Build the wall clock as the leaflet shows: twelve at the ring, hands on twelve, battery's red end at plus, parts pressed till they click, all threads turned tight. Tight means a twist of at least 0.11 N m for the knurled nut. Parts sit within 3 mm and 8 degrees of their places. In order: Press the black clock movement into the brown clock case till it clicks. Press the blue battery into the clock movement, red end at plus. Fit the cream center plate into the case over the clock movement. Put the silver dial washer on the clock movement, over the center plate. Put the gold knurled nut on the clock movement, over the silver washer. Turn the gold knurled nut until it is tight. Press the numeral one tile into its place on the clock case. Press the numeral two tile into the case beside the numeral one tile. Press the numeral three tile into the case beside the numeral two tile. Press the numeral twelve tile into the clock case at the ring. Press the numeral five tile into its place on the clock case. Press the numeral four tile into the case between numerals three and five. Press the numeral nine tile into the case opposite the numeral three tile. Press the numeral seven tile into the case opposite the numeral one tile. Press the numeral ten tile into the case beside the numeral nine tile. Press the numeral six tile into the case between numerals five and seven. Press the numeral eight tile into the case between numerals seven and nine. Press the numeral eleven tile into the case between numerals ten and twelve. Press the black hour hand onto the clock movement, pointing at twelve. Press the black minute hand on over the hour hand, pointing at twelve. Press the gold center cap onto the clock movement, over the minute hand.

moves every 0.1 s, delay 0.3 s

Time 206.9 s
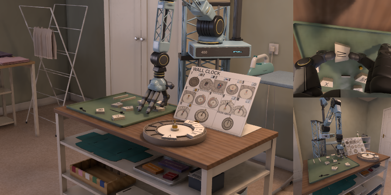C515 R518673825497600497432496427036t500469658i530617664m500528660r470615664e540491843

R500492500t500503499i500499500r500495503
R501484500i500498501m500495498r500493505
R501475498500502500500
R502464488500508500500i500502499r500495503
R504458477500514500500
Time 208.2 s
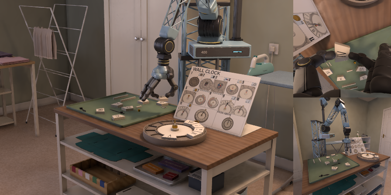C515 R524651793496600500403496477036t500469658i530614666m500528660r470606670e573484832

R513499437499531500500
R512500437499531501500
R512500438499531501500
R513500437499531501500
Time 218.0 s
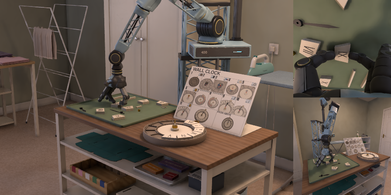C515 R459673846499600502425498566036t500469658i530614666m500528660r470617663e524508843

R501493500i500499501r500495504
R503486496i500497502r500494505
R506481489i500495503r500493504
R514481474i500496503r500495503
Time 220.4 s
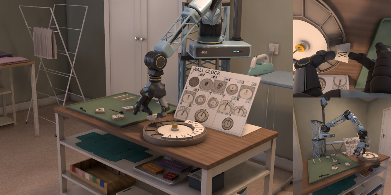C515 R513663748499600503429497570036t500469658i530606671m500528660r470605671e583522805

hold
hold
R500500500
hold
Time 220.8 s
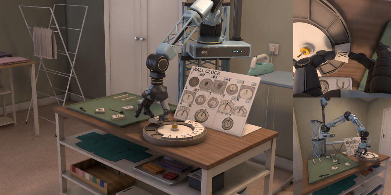C515 R514664747499600502429498570036t500469658i530606671m500528660r470605671e583523805

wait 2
R502504500i500500499m500497499
R503508500i500502499r500502499
R502509499500501500500t500502499i500503498r500503498
R500508499i500505497r500504498
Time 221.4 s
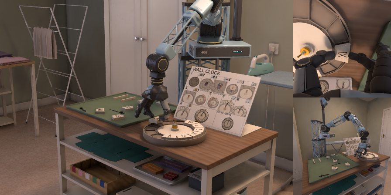C515 R514665747499600502429498570036t500469658i530605671m500528660r470605671e583524804

R500508500i500504497r500505497
R500508500i500504497m500498499
R500509500i500503498r500503498
R500512500i500503498r500503498
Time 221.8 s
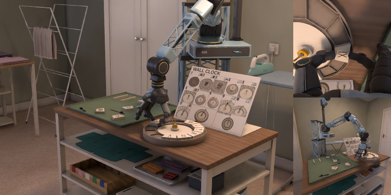C515 R514669747499600502429498571036t500469658i530609668m500528660r470610668e582526804

R500513501m500497501
R500513501
R500513500t500502501i500501499r500501499
Ri500501499r500501499
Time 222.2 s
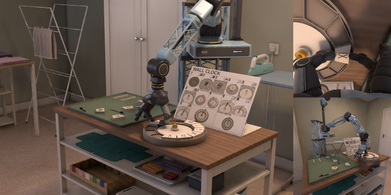C515 R514670746499600502429498571037t500469656i530613666m500529657r470613666e582527803

hold
hold
R501506500t500501501m500498502
R501500500t500500499m500499500
R500497500t500499500m500500499
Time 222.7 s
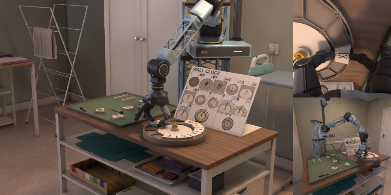C515 R514670746498600502429498571037t500469656i530614665m500529657r470614665e582528803

R500494500m500501499r500499500
R500490500t500499500m500501500
R500488502t500498500i500502499r500502499
R496488509t500497501i500506496m500502502r500506496
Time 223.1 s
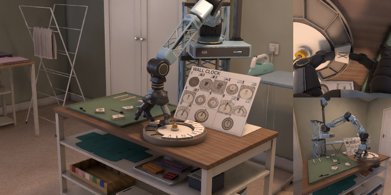C515 R514669746499600502429498571038t500468656i530614665m500529657r470614665e582526804

R491489519i500508494m500502502r500507495
R483493534500503500500i500507494m500502502r500508494
R478497547500506500500t500499501i500505496m500502502
R474499554500509500500i500503497r500504497
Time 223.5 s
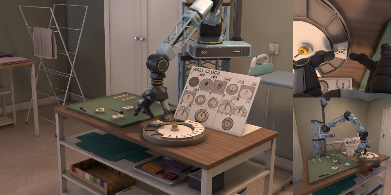C515 R513664750499600502429498571042t500466657i530619662m500531658r470618662e582521806

R473500557500510500500r500501499
R473501558501509500500i500501499e479487512
R473501558501509500500e478489512
R472501558501510500500r500502498e475490513
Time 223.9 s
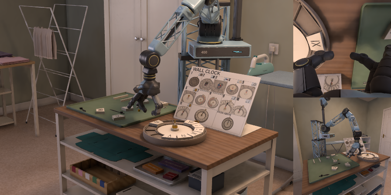C515 R502663773499600501438498578044t500465657i530623658m500533660r470624657e574512812

R472501558500510500500r500503497e473490515
R473501559500510500500
R474501558501509500500
R474502555501508500500
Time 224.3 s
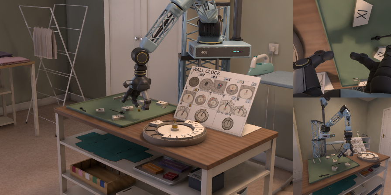C515 R490664798499600502450498587044t500465658i530625656m500533660r470622659e563507818

R476505550501506500500
R482507538r500504496
R489507524500501500500
R495506512
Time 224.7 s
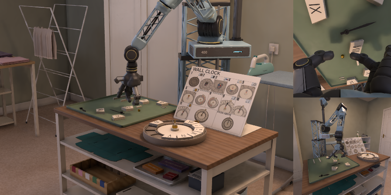C515 R479665822500600502461498592044t500465658i530625656m500533660r470622659e550504826

R498504504
R500502500
hold
hold
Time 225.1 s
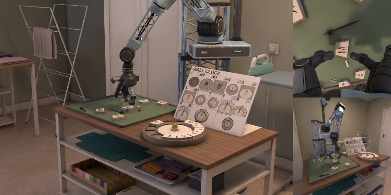C515 R476668829500600502461498592044t500465658i530625656m500533660r470622659e544505829

R500501500
hold
hold
hold
R500505500
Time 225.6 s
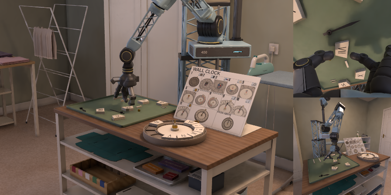C515 R476668829500600502461498592044t500465658i530625656m500533660r470622659e544505828

R500511500
R500512500
R500510500t500502500m500498500r500502498
R500507500r500504496
R500505500r500504496
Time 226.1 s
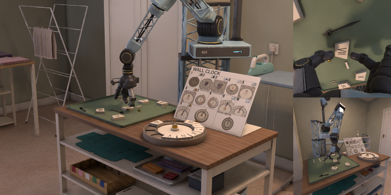C515 R476671829500600502461498592044t500465658i530625656m500533660r470622659e542508828

hold
R500500500
R500499500500499500500t500502500m500498500r500503497
Rt500505500m500495500
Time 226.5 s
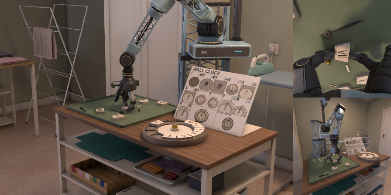C515 R476674829500600502462498592041t500467657i530625656m500531660r470622660e541509827

hold
Rt500500501m500495500
Rt500499500m500499500
Rt500500499i500496504m500498498r500502499
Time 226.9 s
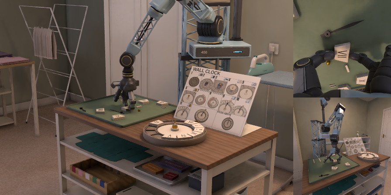C515 R476674829500600502461498592036t500469658i530625656m500528660r470621660e541509827

Rt500502499i500493506m500498499r500500499
Rr500499501
R500499500i500497503r500496503
R500498500i500497502m500497499r500495504
Ri500497502r500497502
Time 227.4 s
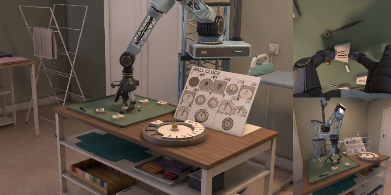C515 R476674829500600502461498592036t500469658i530621660m500528660r470621660e541509827

R500499500i500498502r500497502
Ri500498501
hold
Ri500501499
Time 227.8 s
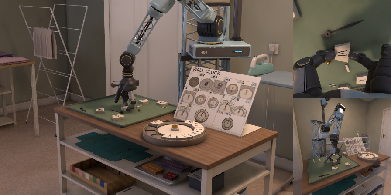C515 R476673829500600502461498592036t500469658i530616664m500528660r470617663e541509828

R500499500m500496498r500499501
R500497500t500503499i500506496m500495498r500496503
R501494499i500503498r500494504
R503490492i500500499r500494504
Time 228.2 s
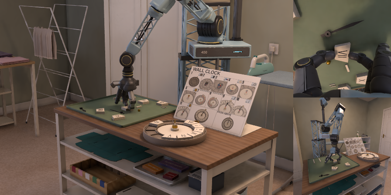C515 R476673829500600502461498592036t500469658i530612667m500528660r470615664e541509828

R505488481500498500500i500498501r500494504
R510488465500492500500
R514490452500486500500
R517491444500479500500
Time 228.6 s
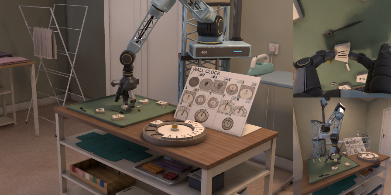C515 R477670826500600502460498592036t500469658i530614666m500528660r470610668e545507827

R518492441500475500500
R518493440500474500500
R518493439500473500500
R518493439500473500500
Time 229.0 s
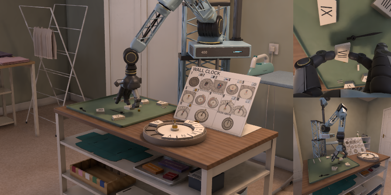C515 R483666805499600502439498579036t500469658i530609670m500528660r470607670e555508821

R518493440500474500500e516512487
R517493440499474500500e513513488
R518493439499473500500
R518493440499474500500
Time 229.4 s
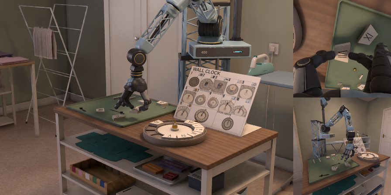C515 R490663778499600502413498548036t500469658i530609670m500528660r470606670e563512815

R518493440499474500500
R517493440500474500500
R517494440500475500500
R517499443499480500500
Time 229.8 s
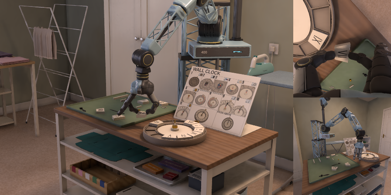C515 R498660752498600501401498510036t500469658i530609670m500528660r470606670e567519810

R516505449499486499500
R510512465499493499500
R505515481
R502512493
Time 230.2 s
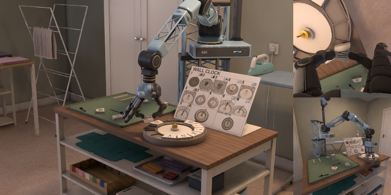C515 R505658726498600501403498477036t500469658i530609670m500528660r470606670e566533805

R501506499
R500502501
R499500501
R499500500
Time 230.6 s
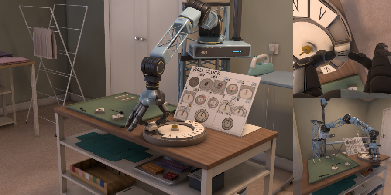C515 R507663719498600501404498473036t500469658i530609670m500528660r470606670e566540803

hold
hold
hold
R500504500m500496499
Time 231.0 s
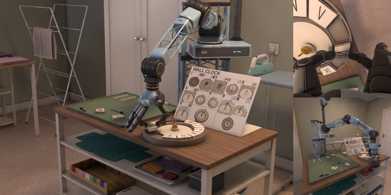C515 R507664719498600500404498473036t500469658i530609670m500528660r470606670e565540803

R500508500t500502499i500506495r500501499
R499509501i500507495m500497499r500502498
R499508501i500508494r500504498
R500508501i500508494r500504497
R501509500r500504498
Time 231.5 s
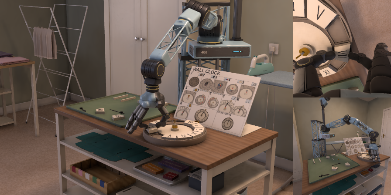C515 R507666719498600500404498473036t500469658i530609669m500528660r470607670e565542803

R500509500i500506496r500502498
R500511500r500503498
R500513500
R500514500i500501499
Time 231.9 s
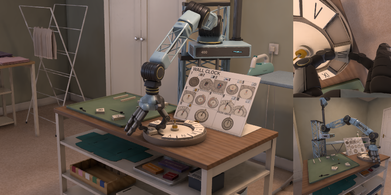C515 R507669719498600500404498473036t500468657i530614666m500528659r470612667e565544803

R500513500i500499501r500501499
R500513500t500503501i500498501r500501499
hold
Ri500500499
R500512500t500502501i500499500m500498502
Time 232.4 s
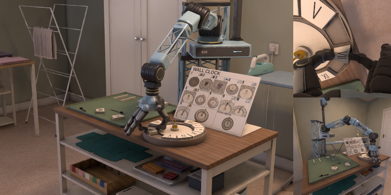C515 R507670719498600499404498473037t500467656i530617664m500527657r470613666e564545803

R500507500t500501501i500501500m500499501
R500501500t500499500i500500501m500500501
R501497500m500501500
R501494500t500499500i500499501
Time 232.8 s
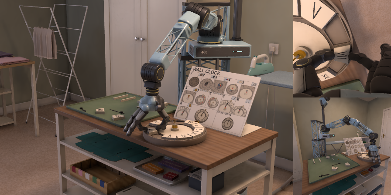C515 R507670719498600500404498473037t500467656i530615664m500527657r470614665e564544803

R500490500t500499500m500502500
R500488502i500501499r500502499
R499488510t500499501i500505496m500504501r500506496
R499489521500502501500t500499501m500504502r500508494
